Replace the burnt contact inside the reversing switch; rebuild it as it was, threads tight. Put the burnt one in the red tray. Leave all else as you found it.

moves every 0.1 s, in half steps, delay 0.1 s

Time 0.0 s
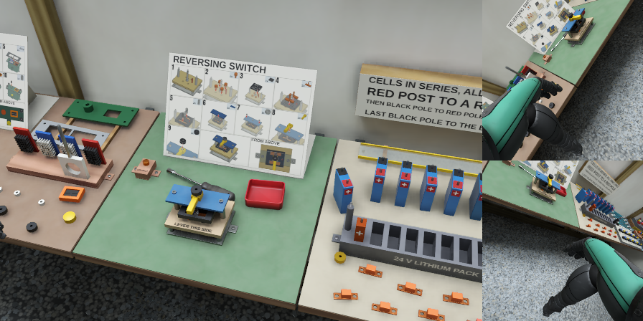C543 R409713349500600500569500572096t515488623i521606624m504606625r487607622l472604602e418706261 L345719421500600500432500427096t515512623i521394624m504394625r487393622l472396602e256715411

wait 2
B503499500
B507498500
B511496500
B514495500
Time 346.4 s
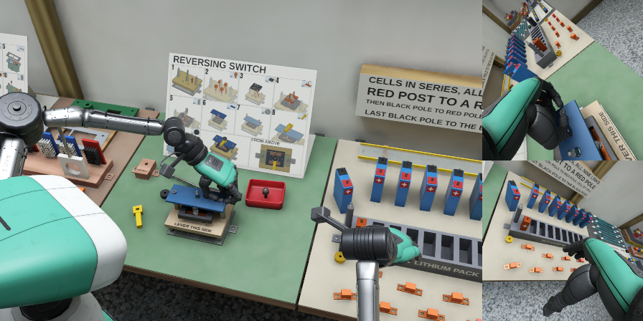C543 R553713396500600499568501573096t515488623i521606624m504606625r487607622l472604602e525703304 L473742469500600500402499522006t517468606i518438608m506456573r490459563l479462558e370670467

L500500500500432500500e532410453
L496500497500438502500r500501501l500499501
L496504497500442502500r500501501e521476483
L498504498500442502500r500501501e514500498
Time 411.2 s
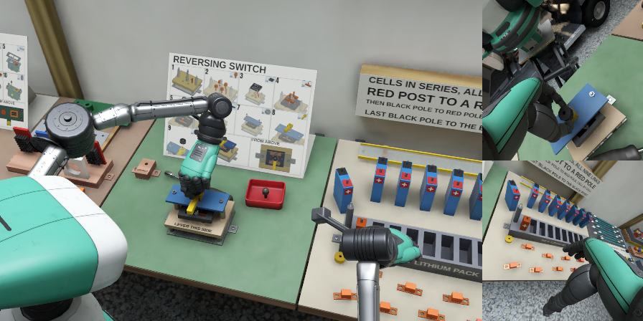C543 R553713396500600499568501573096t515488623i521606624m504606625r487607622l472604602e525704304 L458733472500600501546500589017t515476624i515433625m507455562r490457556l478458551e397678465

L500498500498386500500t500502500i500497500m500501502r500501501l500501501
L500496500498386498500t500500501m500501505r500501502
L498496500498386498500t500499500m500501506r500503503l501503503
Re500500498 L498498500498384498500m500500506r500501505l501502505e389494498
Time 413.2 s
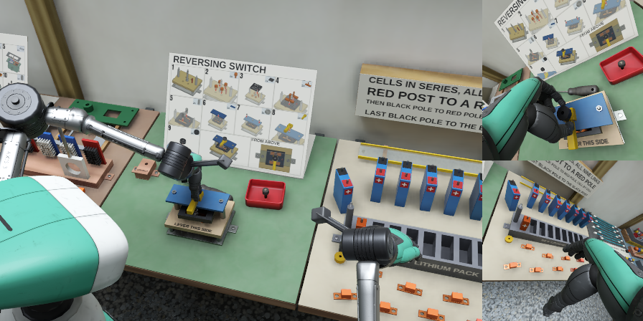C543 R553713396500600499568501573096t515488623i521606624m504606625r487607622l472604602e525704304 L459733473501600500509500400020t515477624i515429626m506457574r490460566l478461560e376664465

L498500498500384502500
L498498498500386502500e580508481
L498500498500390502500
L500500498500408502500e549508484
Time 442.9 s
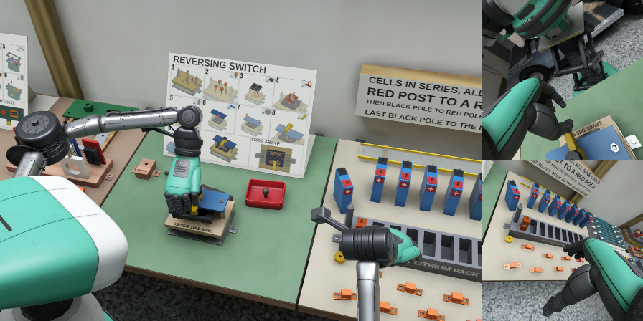C543 R553713396500600499568501573096t515488623i521606624m504606625r487607622l472604602e525704305 L450732457500600500519500598012t515472624i516434625m506456574r490460566l479461559e377688471

L504498503498452500500r500500501
L505498505498452500500
L505500505500452500500
L507500505500452500500
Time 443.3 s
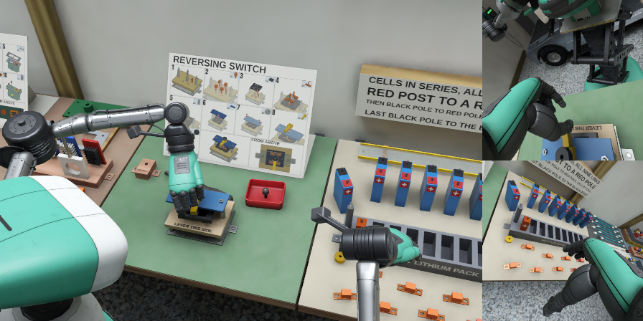C543 R553713396500600499568501573096t515488623i521606624m504606625r487607622l472604602e525704304 L451731458500600500485500599014t515474624i515433625m506457575r490460566l479461559e370687471

L507498505500452498500
L507498505500452498500e462492494
L505498505500452500500
L506498503500452500500
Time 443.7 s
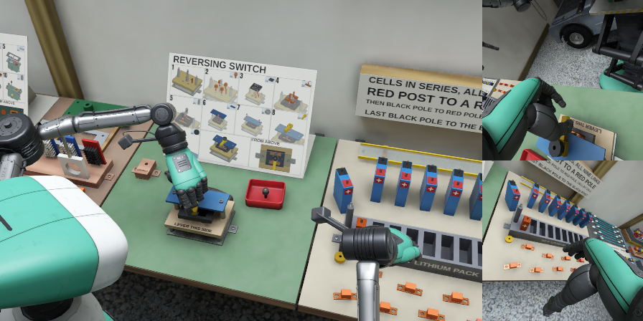C543 R553713396500600499568501573096t515488623i521606624m504606625r487607622l472604602e525704304 L453731459500600500452500588014t515474624i515433625m506457575r490460566l479461559e362687470

L506500503500452500500
L507498505500452500500
L507498505500452500500
L505498505500452500500
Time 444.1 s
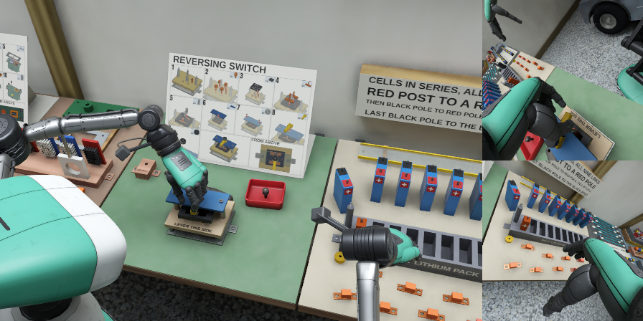C543 R553713396500600499568501573096t515488623i521606624m504606625r487607622l472604602e525703304 L454731460500600500425500566014t515474624i515433625m506457575r490460566l479461559e356687469

L505498505500454500500
L506500503500454500500
L506500503500456500500
L504500503500458500500e481490495
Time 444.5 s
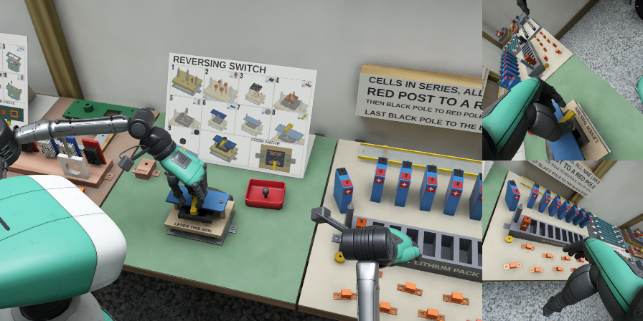C543 R553713396500600499568501573096t515488623i521606624m504606625r487607622l472604602e525703304 L456731461500600500407500538014t515474624i515433625m506457575r490460566l479461559e351686467

L502502502500462500500
L504514503500476500500
L506522503500488500500
L502530502
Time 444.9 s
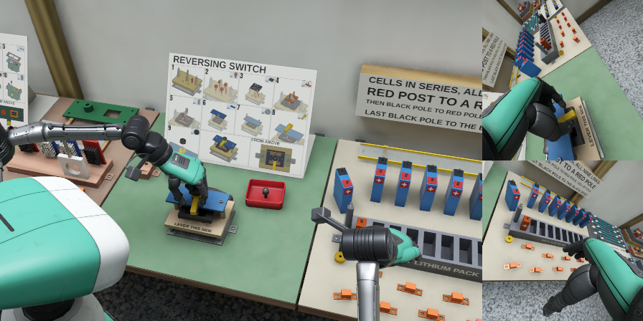C543 R553713396500600499568501573096t515488623i521606624m504606625r487607622l472604602e525704305 L456732462500600500401500514014t515474624i515433625m506457575r490460566l479461559e348685466

L500526500
L498516500
hold
L500500500
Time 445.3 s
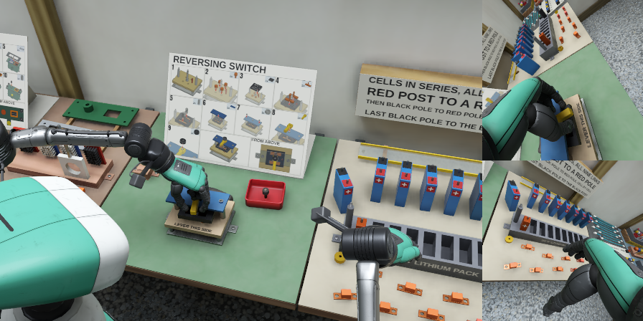C543 R553713396500600499568500573096t515488623i521606624m504606625r487607622l472604602e525704305 L457737462500600500401500511014t515474624i515433625m506457575r490460566l479461559e349687466

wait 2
Li500499500
Lt500496500i500503500
hold
Lt500496500
Lt500497500i500503500
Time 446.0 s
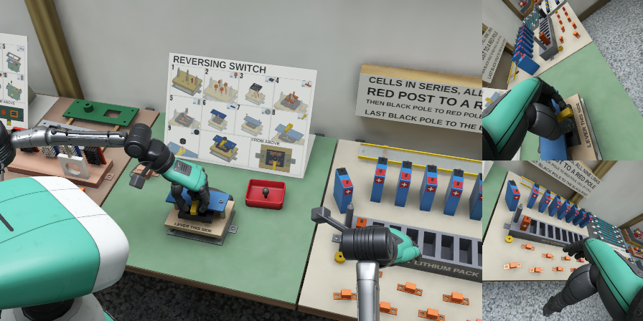C543 R553713396500600499568501573096t515488623i521606624m504606625r487607622l472604602e525704305 L457737462500600500401500511011t515471624i516434625m506457574r490460566l479461559e349687466

Lt500497500i500503500
Lt500497500i500503500
Lt500497500i500504500
Lt500496500i500504500
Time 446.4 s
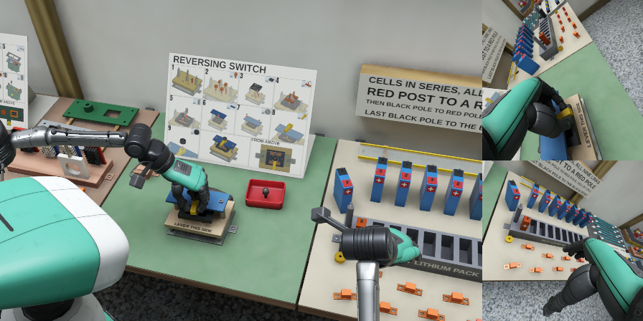C543 R553713396500600499568501573096t515488623i521606624m504606625r487607622l472604602e525704305 L457737462500600500401500511006t515468624i516437625m506457574r490460566l479461559e349687467

Lt500501500i500504500
Lt500499500i500501500
Lt500490497i501508497m500500498r500500498l500500499
Lt502481494i503516494m500500497r500500497l500500497
Lt502477491i504520491m500500497r500500497
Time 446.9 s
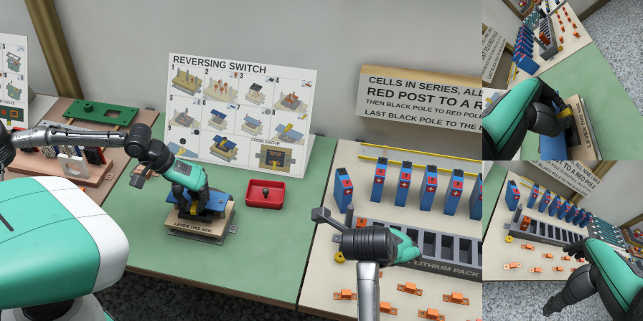C543 R553713396500600499568501573096t515488623i521606624m504606625r487607622l472604602e525704305 L457737462500600500401500511002t515466624i516441625m506457573r490460565l479461559e349687466

Lm500500497r500500497l501499497
Li503521491m500500497r500500497
Lm500500497r500500497l501499498
L500498498500502500500m500500497r500500497l500500498
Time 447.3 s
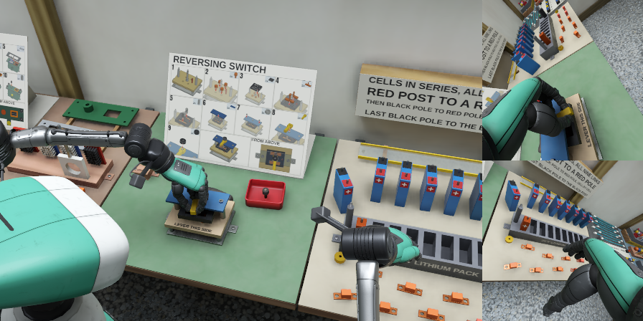C543 R553713397500600499568501573096t515488623i521606624m504606625r487607622l472604602e525704305 L457737463500600500401500511001t517465624i521442625m506457569r490460561l479460555e349687466

L499498496500506500500m500500497l500500498
L497498495500510500500t500478491m500500497r500499497l500500498
L495498495500512500500
L495500495500514500500t500478491m500500497l500499498
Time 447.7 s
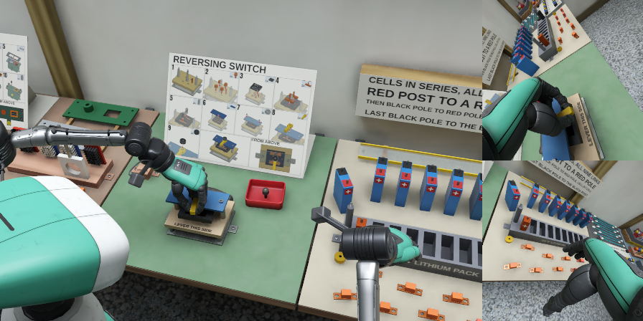C543 R553713397500600499568501573096t515488623i521606624m504606625r487607622l472604602e525704305 L457737463500600500401500515001t518465624i523442625m506456566r490460558l479460553e349687467

L493500495500514500500m500499498r499499499
L492498497500514500500
L490500496498512500500t500479492i497522490m500499499r500499499
L493500495498510502500
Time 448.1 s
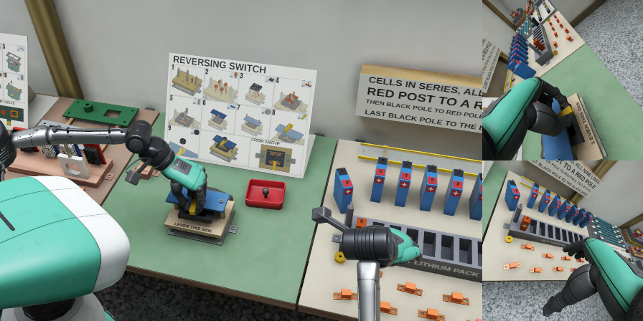C543 R553713397500600499568501573096t515488623i521606624m504606625r487607622l472604602e525704305 L456737463501600501403500523001t519464624i523441626m506456563r490459557l478459551e349688467

L492500497500506502500
Lt502481492i501522490r499499499l500499500
hold
L498498500500500500500
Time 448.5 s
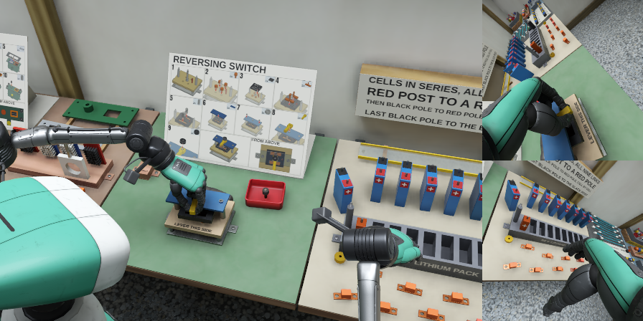C543 R553713396500600499568501573096t515488623i521606624m504606625r487607622l472604602e525704305 L456737462500600500404500526000t517463624i517440625m506455563r490458556l478458551e349688467

hold
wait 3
Lt501490497i502513496
L496498501t500499500i500501500
L494498501t500501500i500499500
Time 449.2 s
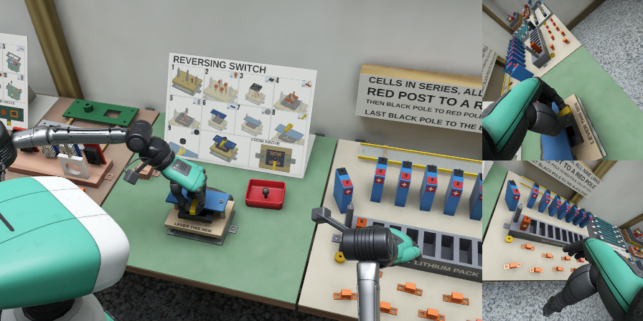C543 R553713396500600499568501573096t515488623i521606624m504606625r487607622l472604602e525704305 L456737462500600500404500526001t517463624i516439625m506455563r489457556l478458551e349688467

Lt500501500i500499500
Lt500502500i500500499
Lt500503500i500500499
Lt500510500i500494499m500500502r500502502l500501501
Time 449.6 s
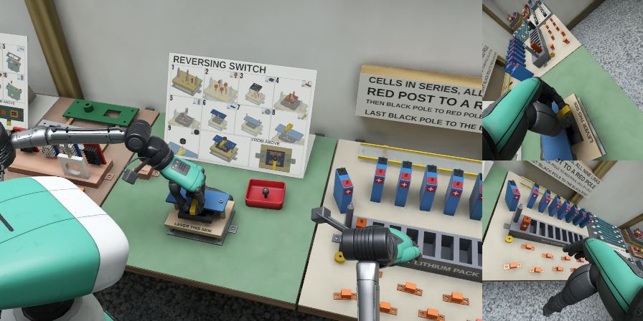C543 R553713396500600499568500573096t515488623i521606624m504606625r487607622l472604602e525704305 L455737462500600500404500526004t517464624i516435626m506455563r489457556l478458551e348688466

Lt499512500i500490499m500502507r500502506l501502505
Lm500501509r500500505l500501503
Lt499506500i500498500m500501507r500500503l501502505
Lm500500504r500500502l500500503
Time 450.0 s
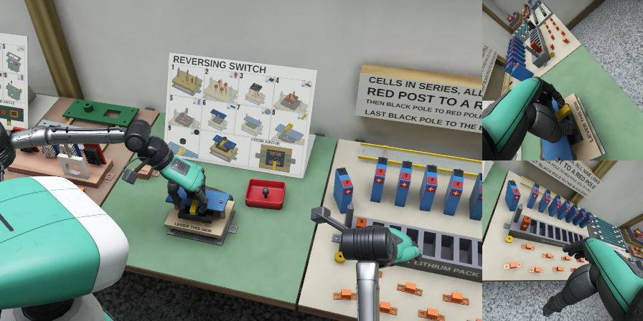C543 R553713396500600499568501573096t515488623i521606624m504606625r487607622l472604602e525704305 L455737462500600500404500526020t516476624i516426625m506457571r490459561l478459555e348688466

L500498500m500500503
L500492500r500500502l500500502
L500478500r500500502
L500468500r500500502
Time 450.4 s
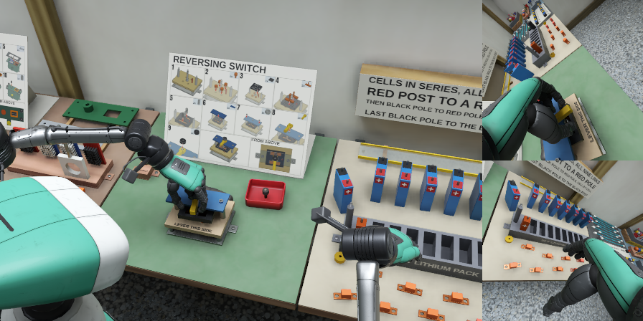C543 R553713396500600499568501573096t515488623i521606624m504606625r487607622l472604602e525704305 L455736462500600500404500526021t516478624i516428625m506457574r490459563l478460558e348688466

L500462500r500500502l501500501
L503468509500496500500
L506476523500490500500l501501501
L510486540500484500500
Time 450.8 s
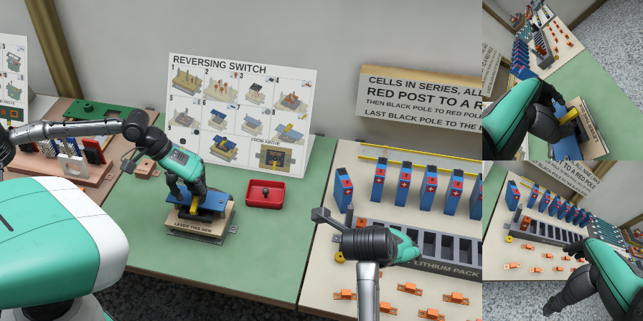C543 R553713396500600499568500573096t515488623i521606624m504606625r487607622l472604602e525704305 L456729464500600500403500524021t516478624i516428625m506457574r490459565l479460559e348686466

L512494549500480502500
L511502544500480502500
L508512528500486500500
L504520513
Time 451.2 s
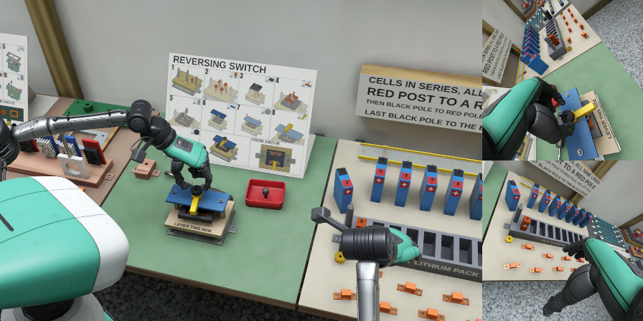C543 R553713396500600499568501573096t515488623i521606624m504606625r487607622l472604602e525704305 L458728472500600500401500513021t516478624i516428625m506457574r490459566l479461560e351686467

L501524504
L500520502
hold
hold
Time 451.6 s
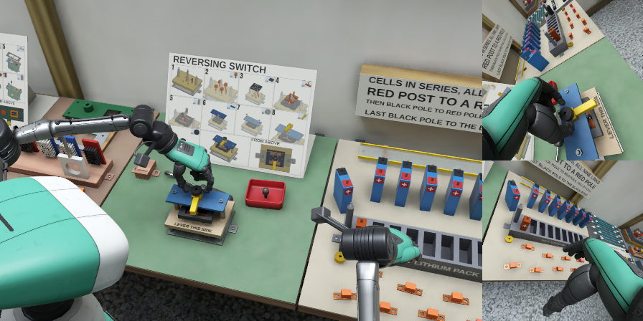C543 R553713396500600499568501573096t515488623i521606624m504606625r487607622l472604602e525704305 L458733474500600500401500510021t516478624i516428625m506457574r490459566l479461560e351687467

hold
Lt499496501i499503501
hold
Lt500496500i500504500
Lt500495500i500507500
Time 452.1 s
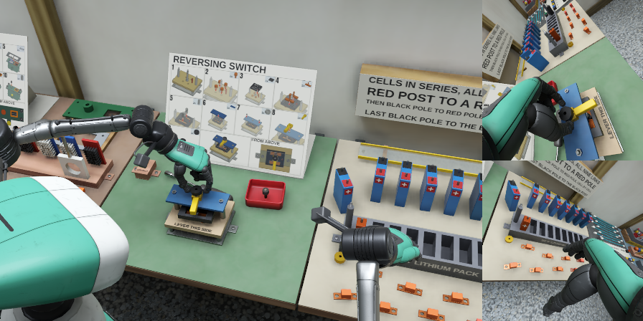C543 R553713396500600499568500573096t515488623i521606624m504606625r487607622l472604602e525704305 L458733474500600500401500510018t515476625i515429626m506457574r490459566l479461560e351687467

Lt500495500
Lt500501500i500506500
Lt500497499i500505499
Lt501488496i502513496m500500498r500500499l500499498
Lt502478494i503520493m500500497r500500497l501500497
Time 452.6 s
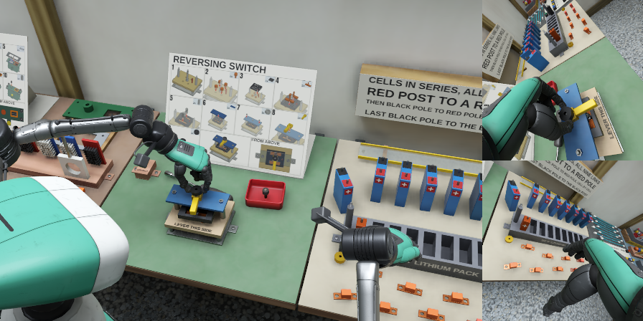C543 R553713396500600499568501573096t515488623i521606624m504606625r487607622l472604602e525704305 L458733474500600500401500510012t515473625i515436626m506457574r490459566l479461560e351687467

Lt502476492i504522491m500500497l501500497
Lm500500497r500500497l501500497
Lt503476492i504522491m500500497r500500497
L500498500500496500500i504522492m500500497l500500498
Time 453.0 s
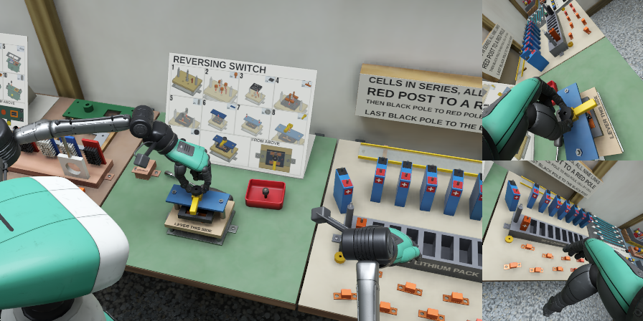C543 R553713396500600499568501573096t515488623i521606624m504606625r487607622l472604602e525704305 L458733474500600500401500510010t515472624i515437625m507457571r490460562l479461556e351687467

L500498500500490500500m500500497r500499497l500500498e498490498
Re500500500 L500500498500484500500
L500500498500476500500m500500497r500499497l500499498
L500500498500464500500e494492499
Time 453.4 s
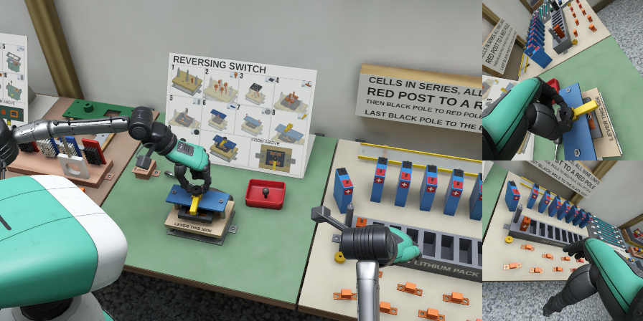C543 R553713396500600499568501573096t515488623i521606624m504606625r487607622l472604602e525703304 L458733474500600500400500502010t514472624i517437625m507457567r490459559l479461554e350686467

L500498498500450502500t505477492m500500497r500499498l500499498
L500500498500434502500
L500500500500416502500
L500500500500402502500t509477492m500499499r500499499l500499499
